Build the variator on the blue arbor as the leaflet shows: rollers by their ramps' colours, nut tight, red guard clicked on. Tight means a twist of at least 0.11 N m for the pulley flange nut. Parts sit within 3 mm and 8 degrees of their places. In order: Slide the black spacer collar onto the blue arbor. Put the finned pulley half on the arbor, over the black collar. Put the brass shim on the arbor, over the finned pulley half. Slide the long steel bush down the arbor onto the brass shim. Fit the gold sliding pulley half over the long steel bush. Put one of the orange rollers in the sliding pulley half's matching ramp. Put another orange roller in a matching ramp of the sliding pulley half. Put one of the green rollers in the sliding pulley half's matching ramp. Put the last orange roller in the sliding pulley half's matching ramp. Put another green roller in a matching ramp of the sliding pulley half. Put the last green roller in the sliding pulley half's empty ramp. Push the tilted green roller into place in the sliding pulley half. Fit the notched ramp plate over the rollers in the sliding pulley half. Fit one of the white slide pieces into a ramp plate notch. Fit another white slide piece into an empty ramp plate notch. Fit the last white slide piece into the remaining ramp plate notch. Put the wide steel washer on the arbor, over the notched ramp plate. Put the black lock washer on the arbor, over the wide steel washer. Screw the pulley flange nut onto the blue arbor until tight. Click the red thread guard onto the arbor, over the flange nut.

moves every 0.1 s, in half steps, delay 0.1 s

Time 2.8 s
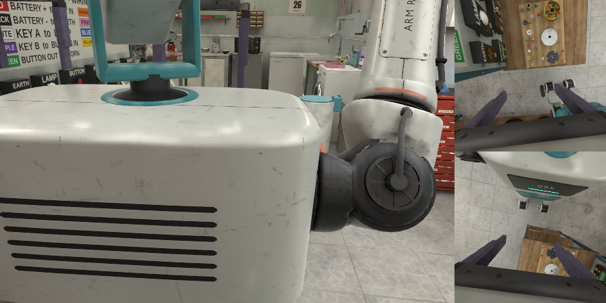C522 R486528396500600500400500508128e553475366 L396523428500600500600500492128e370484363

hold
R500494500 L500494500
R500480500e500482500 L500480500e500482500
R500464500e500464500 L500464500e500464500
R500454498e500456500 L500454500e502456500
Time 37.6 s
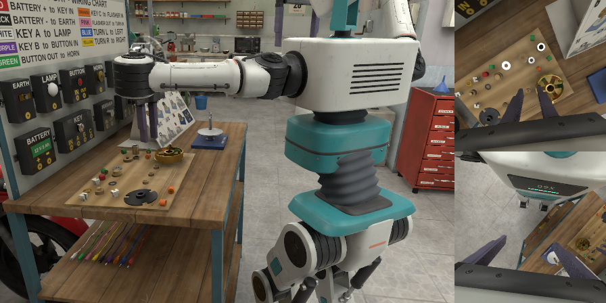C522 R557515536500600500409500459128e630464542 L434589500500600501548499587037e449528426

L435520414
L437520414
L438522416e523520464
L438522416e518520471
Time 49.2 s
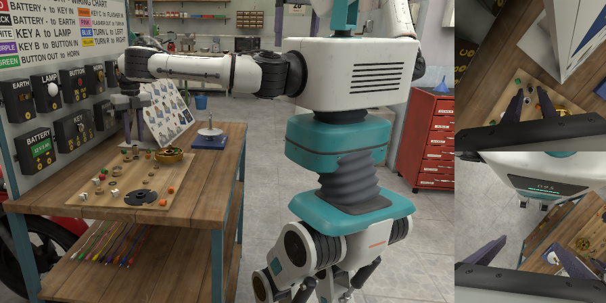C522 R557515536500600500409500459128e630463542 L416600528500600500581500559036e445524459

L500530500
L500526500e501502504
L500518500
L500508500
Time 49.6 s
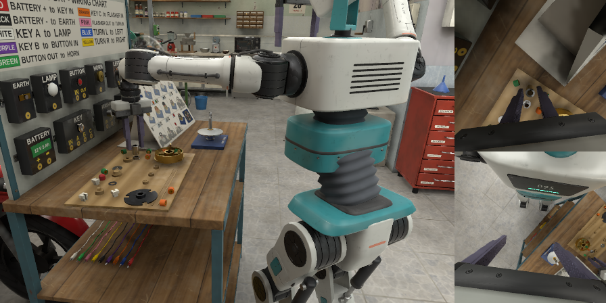C522 R557516536500600500409500459128e630463542 L416606528500600500581500559036e445525460

hold
hold
L500500500500500500480
hold
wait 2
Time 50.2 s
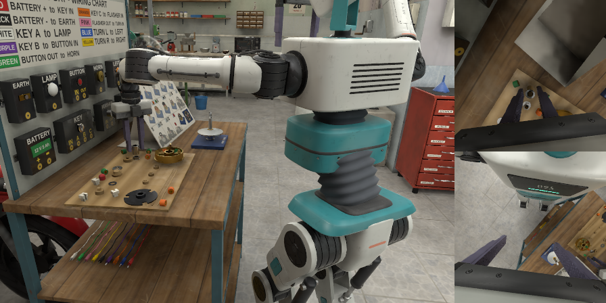C522 R557515536500600500409500459128e630463542 L416607528500600500581500559036e445526460

hold
hold
L500498500
L500488500
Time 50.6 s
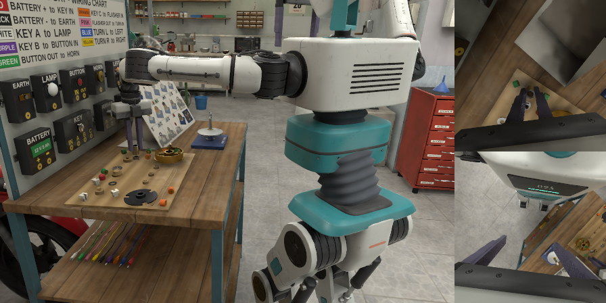C522 R557515536500600500409500459128e630463542 L416607528500600500581500559023e445526460

L505474503500500500504
L524458513
L545446525
L566446538
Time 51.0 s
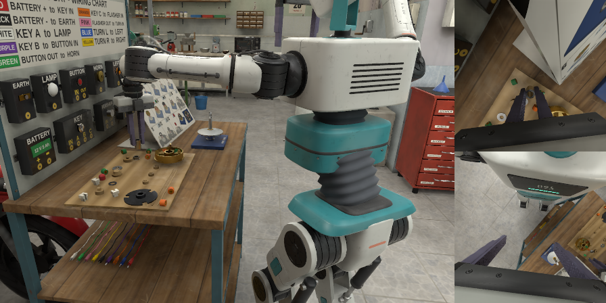C522 R557515536500600500409500459128e630463542 L420600530499600500580500559023e445524460

L580452545e505478523
L585458548e507478531
L587460548e508480537
L587460548e511478540
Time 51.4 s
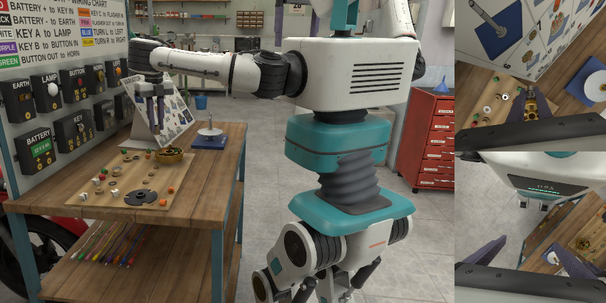C522 R557515536500600500409500459128e630463542 L437590540499600500580501559023e447519464

L587460548e514478544
L587462548e517480547
L587460548e521474548
L585460548
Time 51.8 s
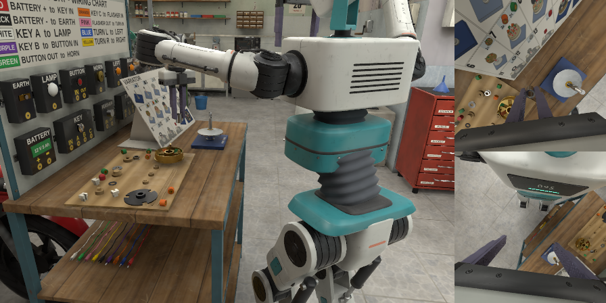C522 R557516536500600500409500459128e630463542 L459580551499600500581501559023e451513477

L585460548
L578466544
L568472538
L559480534e527482537
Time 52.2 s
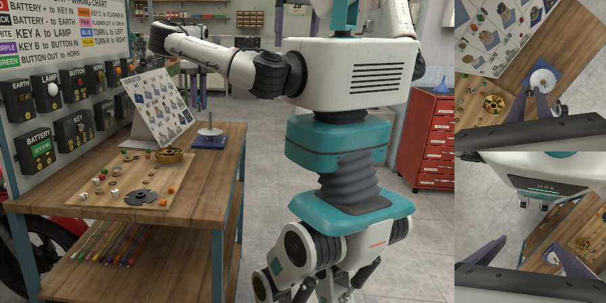C522 R557515536500600500409500459128e630463542 L474573560499600499581501559023e456510486

L549490528
L531506518
L514518507
L502514502
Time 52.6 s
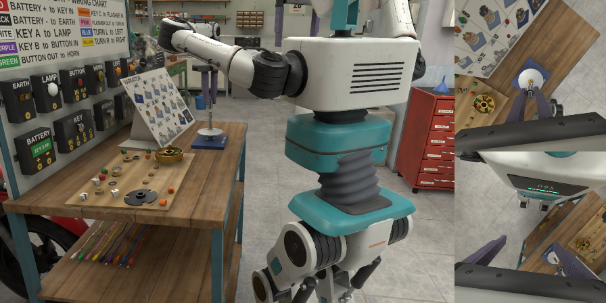C522 R557515536500600500409500459128e630463542 L483573565499600500581501559023e461508493

hold
L500500500
hold
hold
L500506500
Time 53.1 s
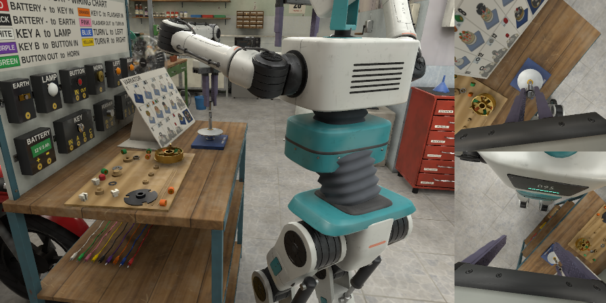C522 R557516536500600500409500459128e630463542 L483574565500600500581500559023e461508494

L500512500
L500518500
L500522500
L500530500
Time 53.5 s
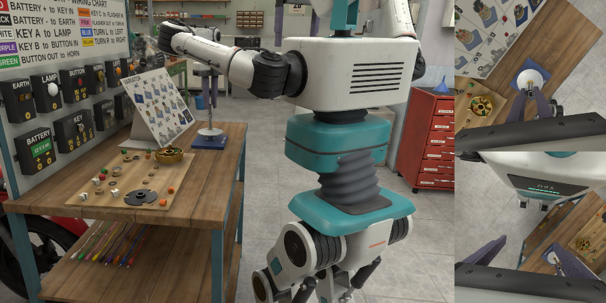C522 R557515536500600500409500459128e630463542 L484577565500600500581500559023e461510494

L500538498
L500542498
L500542500
L500544500e498514500
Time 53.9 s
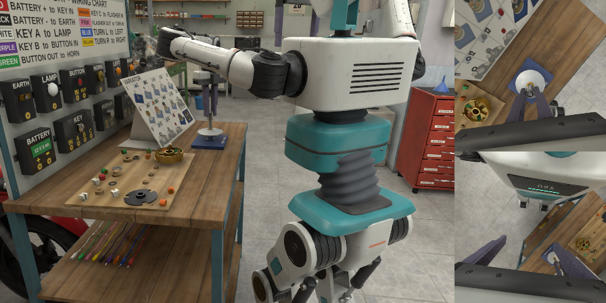C522 R557515536500600500409500459128e630463542 L483585565500600500581500559023e460513494

L500540500e498514500
L500530500e498510498
L500518500
hold
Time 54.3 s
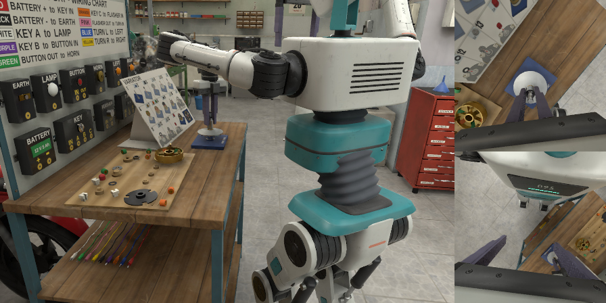C522 R557515536500600500409500459128e630463542 L483593565500600500581500559023e459516494

hold
hold
L500500500500500500510
L500500500500500500508
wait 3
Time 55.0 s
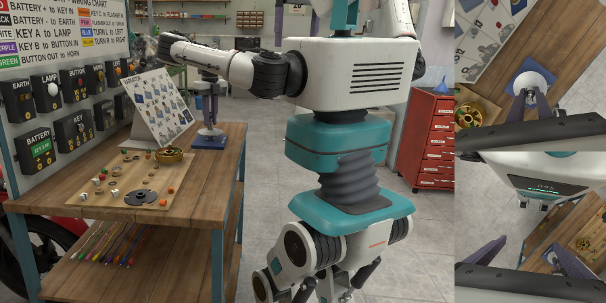C522 R557515536500600500409500459128e630463542 L483594565500600500581500559033e459517495

hold
L500494500
L500482500
L500464500
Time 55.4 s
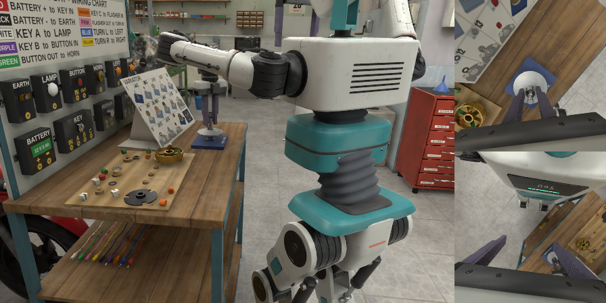C522 R557516536500600500409500459128e630463542 L483593565500600500581500559031e459517495

L500446500
L496434493
L488430482
L473446461500500500540e482472457
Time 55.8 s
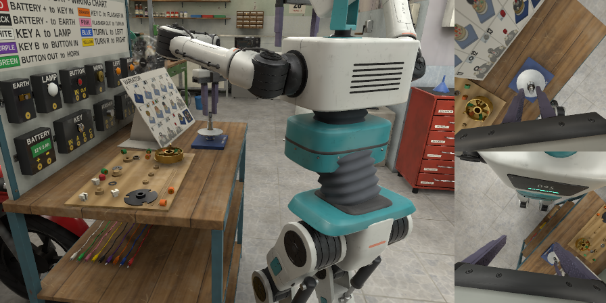C522 R557516536500600500409500459128e630463542 L483580564500600500581500559031e459512493

L456480434500500500540
L446508418500500498540
L444524416500500498540
L444532418498500500540
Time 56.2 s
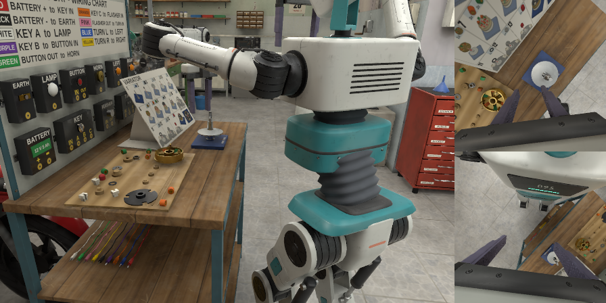C522 R557515536500600500409500459128e630463542 L473577549500600501581499559069e453510479

L446534418498500500533
L446534416
L446536416
L450534423e494520419
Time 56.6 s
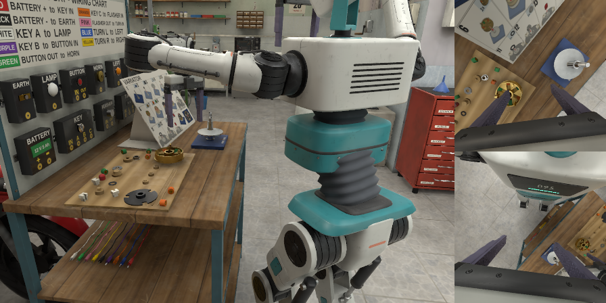C522 R557515536500600500409500459128e630463542 L461585531500600501581499559110e446517460

L456532434
L463534445
L468540452
L478538468
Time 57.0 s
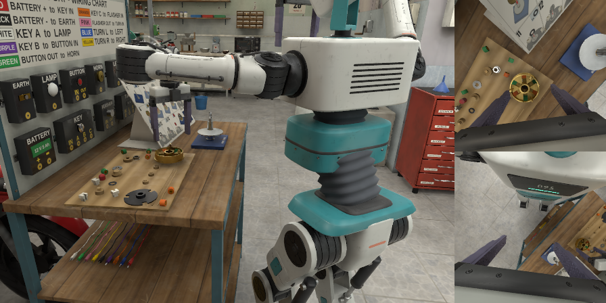C522 R557515536500600500409500459128e630463542 L451592517500600501581499559110e445522443

L491534486
L497522497
L500510498
L500502500
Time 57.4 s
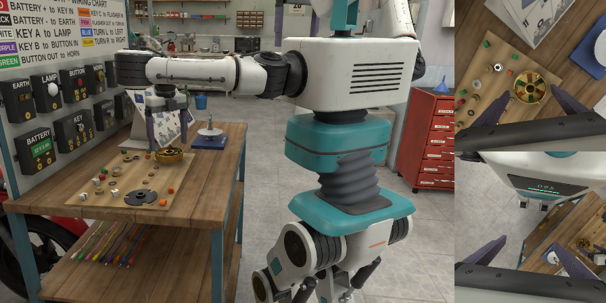C522 R557515536500600500409500459128e630463542 L449598514500600500581500559110e446524439

hold
hold
L500508502
L500518502
L500528502
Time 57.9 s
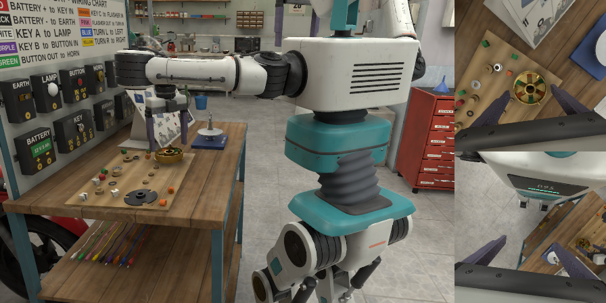C522 R557515536500600500409500459128e630463542 L449600514500600500580500559110e446525440

L500534500
L500530500
L500522500
L500512500
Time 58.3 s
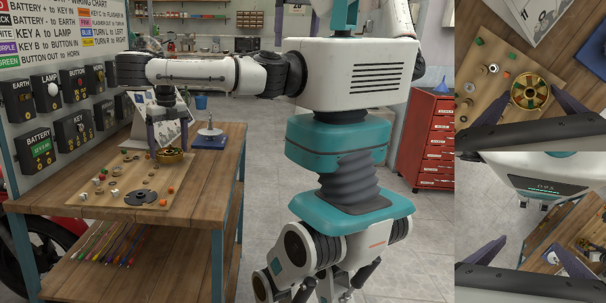C522 R557515536500600500409500459128e630463542 L449606515500600500581500559110e445526441

hold
hold
L500500500500500500478
hold
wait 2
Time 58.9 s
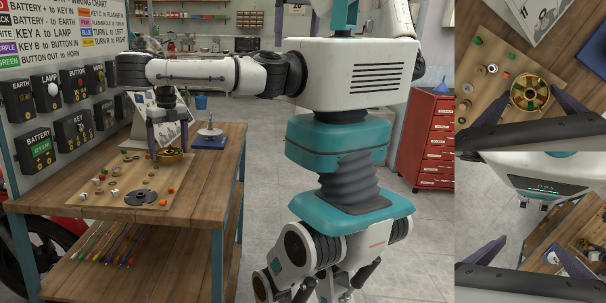C522 R557515536500600500409500459128e630463542 L449607515500600500580500559110e445526441

hold
hold
L500498500
L500486500
L500470502
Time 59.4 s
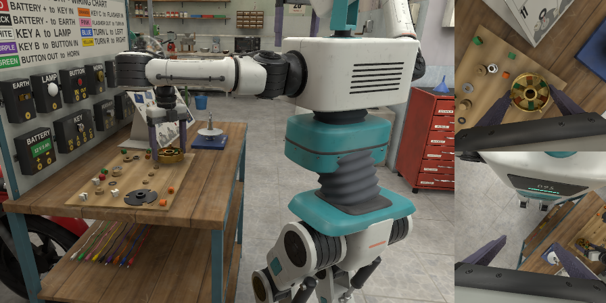C522 R557516536500600500409500459128e630463542 L449607514500600500580500559098e445526441

L506442509
L513418520
L525414539500496500500e498468537
L540424559500492500500
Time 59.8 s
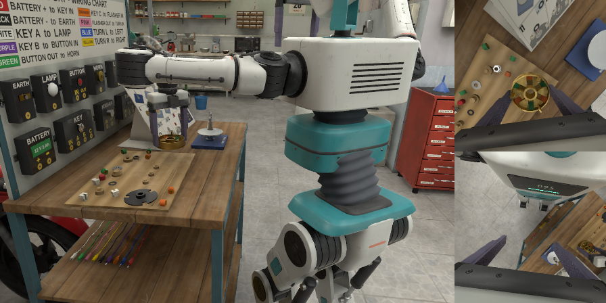C522 R557515536500600500409500459128e630463542 L451593517500600500580500560098e445524441

L550438575500486500500
L554452582500482500500
L556458586500478500500
L558460585500476500500e523462591
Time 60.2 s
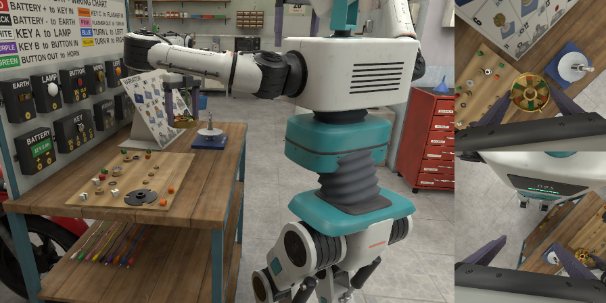C522 R557516536500600500409500459128e630463542 L462581534500600500573500569098e446516458

L556462586502476500500
L554462584502478502500
L550466577502482500500
L547472569502486500500
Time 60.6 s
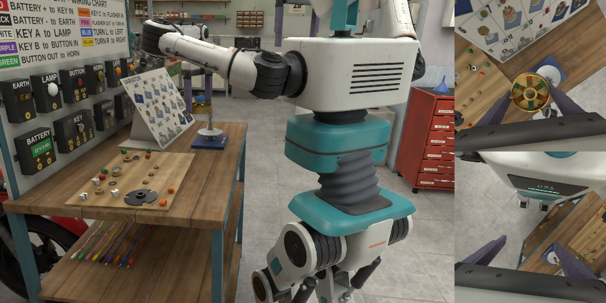C522 R557515536500600500409500459128e630463542 L475573552500600499559501580098e453509478

L541486560502492500500
L534500550502496500500
L519514530
L507522511e504502507
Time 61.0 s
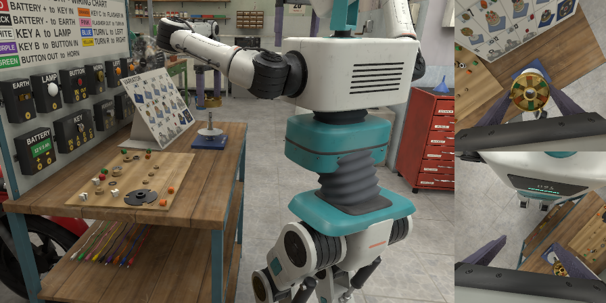C522 R557516536500600500409500459128e630463542 L483571565500600500554500584098e460507492

L500514500
L500502498
L500498500
hold
L500500500
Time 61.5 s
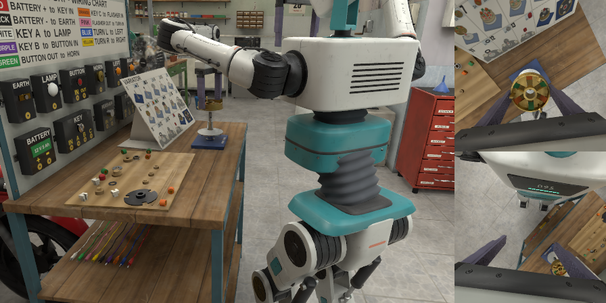C522 R557516536500600500409500459128e630463542 L483574565500600500555499584098e461508493

L500508500
L500518500
L500534498
L500542498
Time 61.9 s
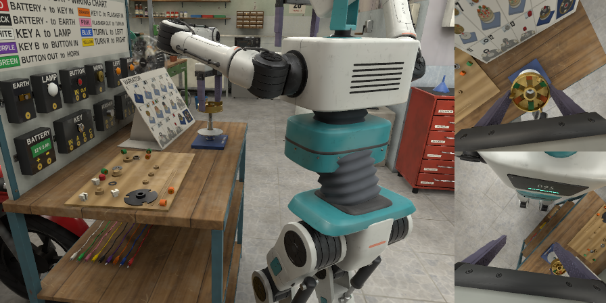C522 R557516536500600500409500459128e630463542 L483577565500600500555499584098e460509493

L500536500
L500522500
L500510500
hold
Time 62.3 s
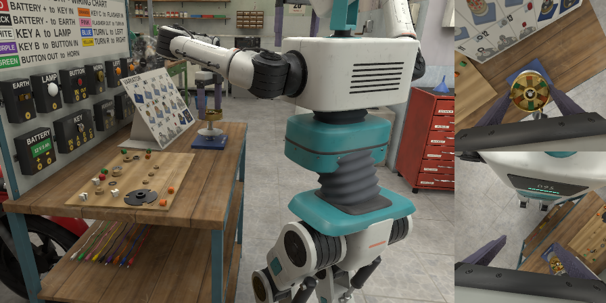C522 R557516536500600500409500459128e630463542 L483584565500600500555499584098e460513493

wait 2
L500500500
L500502500498498500500
L500506500
L502508500500500502500
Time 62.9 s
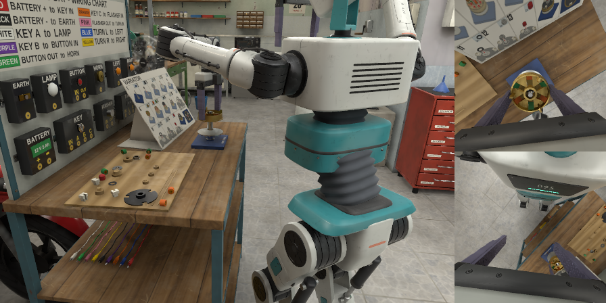C522 R557515536500600500409500459128e630463542 L483585565500600500554500584098e460513494

L502508500
L500508500
L500508500
L500508500
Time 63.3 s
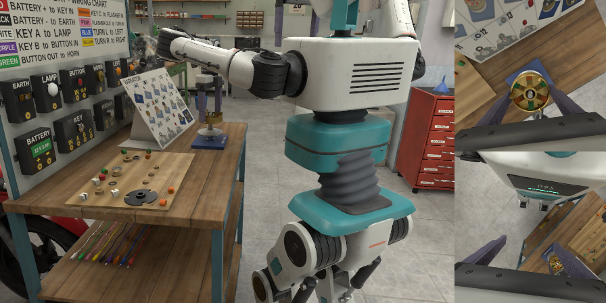C522 R557515536500600500409500459128e630463542 L483587565499600500554500584098e460514494

L500508500
L500508500
L500508500
L500508500
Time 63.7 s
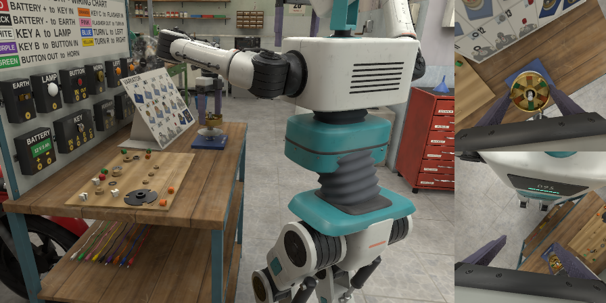C522 R557516536500600500409500459128e630463542 L483590565499600500554500584098e459515494

L500508500
L502508500
L502508500
L500508500
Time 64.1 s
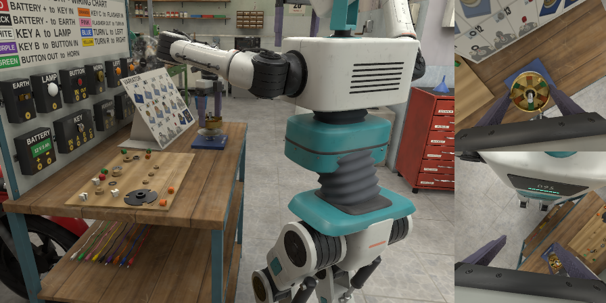C522 R557516536500600500409500459128e630463542 L483592565500600500554500584098e459516494

L500508500
L500506500e500498498
L500504500e502494502
hold
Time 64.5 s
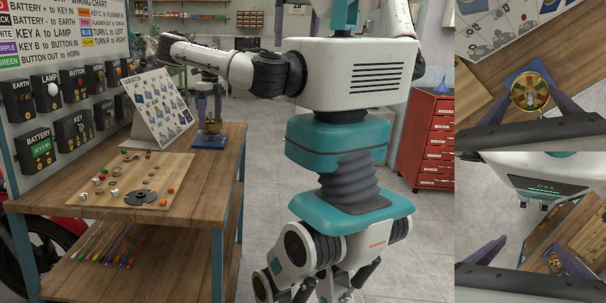C522 R557515536500600500409500459128e630463542 L483594565500600500554500584098e459517495

hold
hold
L500502500500500500510
L500502500500500500508
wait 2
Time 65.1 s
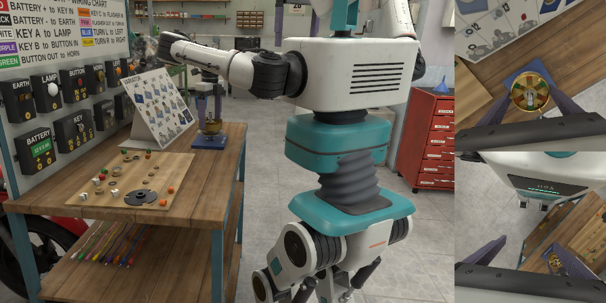C522 R557515536500600500409500459128e630463542 L483594565500600500554500584098e460516495

hold
hold
L500492500
L500478500
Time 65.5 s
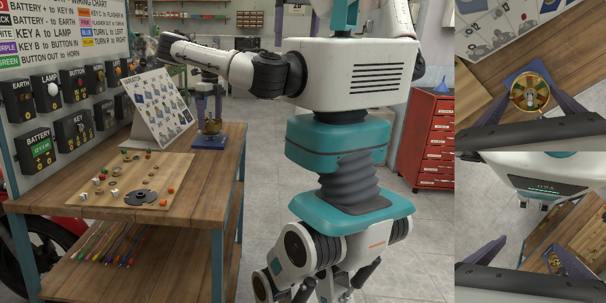C522 R557516536500600500409500459128e630463542 L483595565500600500554500584106e460516495

L500460500
L500442500
L497432488
L495430468
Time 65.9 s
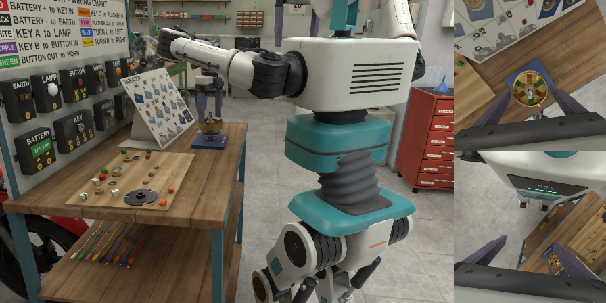C522 R557516536500600500409500459128e630463542 L483586565500600500554500584106e460513494

L488450439500504500460e473478445
L482480412500512498460e461490421
L478506396498520498460e458504407
L479518392498524500500
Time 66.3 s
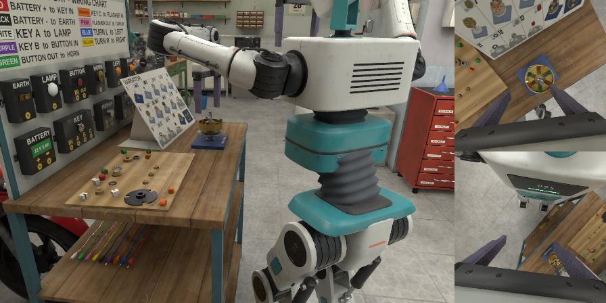C522 R557515536500600500409500459128e630463542 L481576553500600501558499582106e454509482

L479522392498528500460
L479524392498532498460
L479524390498534498461
L479522392498536500500
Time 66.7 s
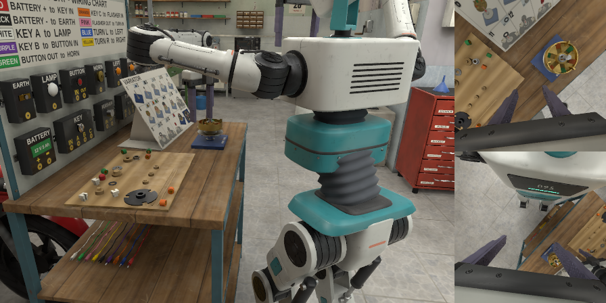C522 R557516536500600500409500459128e630463542 L476580529500600501573499568066e447514459

L479522392496538501500
L477524392496538501500
L477524392498538500500
L479522392498540500500
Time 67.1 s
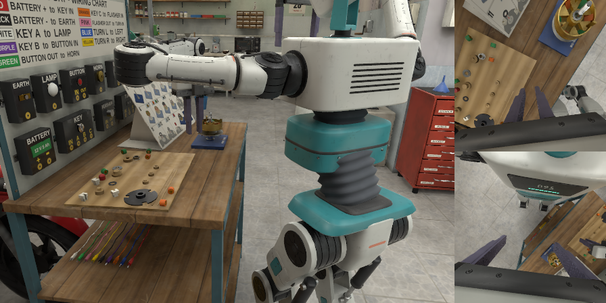C522 R557516536500600500409500459128e630463542 L471585506500600501589500545027e447523435

L479522390498540500500
L479522392498538500500e566560386
L479522392498536500500
L480524394498536500500e592536399
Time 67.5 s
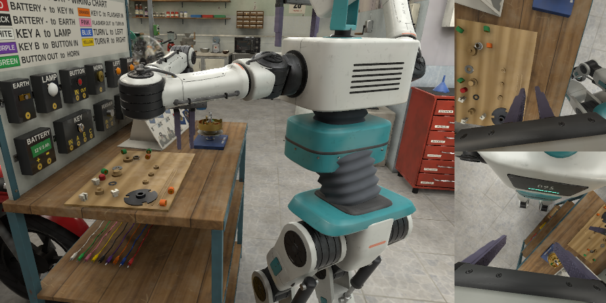C522 R557515536500600500409500459128e630463542 L467589482500600501599500517027e458536408

L479524392496532501500e599502405
L477522392496530501500e605476412
L479520398498526500500
L481518410498522500500
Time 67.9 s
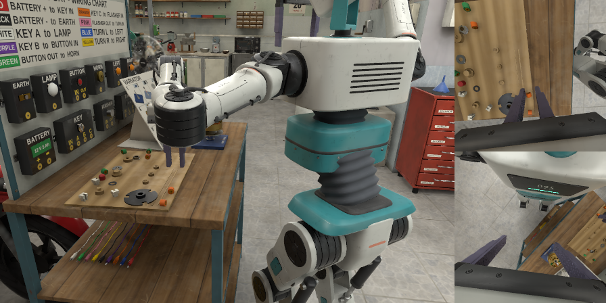C522 R557516536500600500409500459128e630463542 L462594459500600501600500492027e480538386

L482520422498516500500
L486524429498510500500e566504477
L490526447498506500500e551508482
L494528475
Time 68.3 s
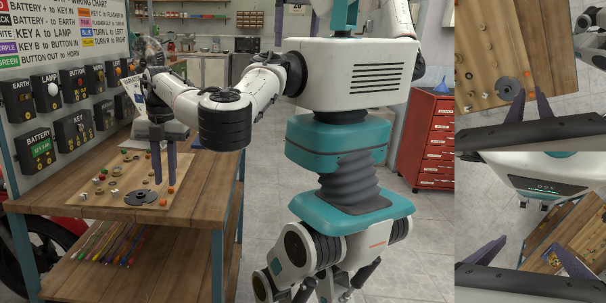C522 R557515536500600500409500459128e630463542 L458599441501600500598500480027e498538378

L498522490
L500510498
L500502500500500502500
hold
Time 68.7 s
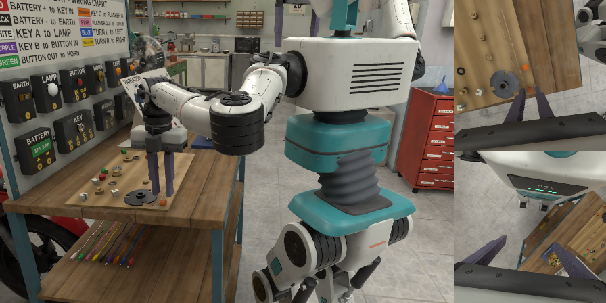C522 R557515536500600500409500459128e630463542 L458603437500600500598500478027e502539377

hold
L500508502
L500516502500498500500e496490501
L500518502e496480499
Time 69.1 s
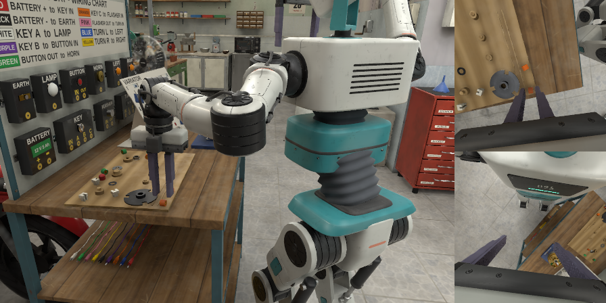C522 R557515536500600500409500459128e630463542 L458604437500600500598500478027e502539377

L500516500e498482498
L502510500e498488500
L500504500
hold
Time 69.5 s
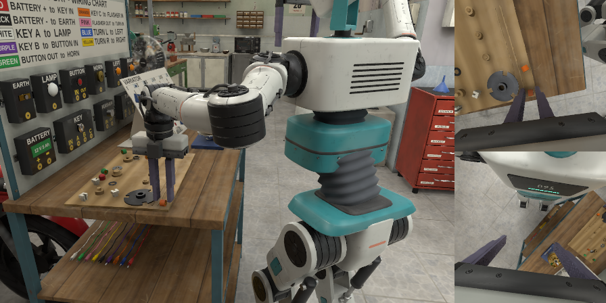C522 R557516536500600500409500459128e630463542 L458607438500600500598500479027e501535376

L500500500500500500481
hold
hold
hold
hold
